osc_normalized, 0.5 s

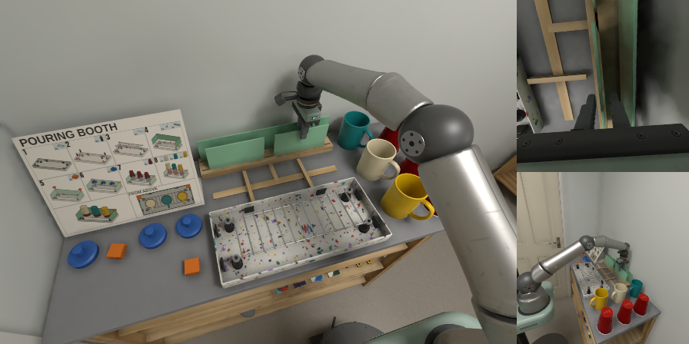R 721 85 111, 0 0 -100, 100 -1 0, 20. Base. Camera 162 392 682, 60 -16 -78, -28 -96 -1

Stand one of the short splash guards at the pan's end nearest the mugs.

[0.000, 0.000, 0.000, 0.000, 0.000, 0.000, 0.94, 0.000, 0.000, 0.000]
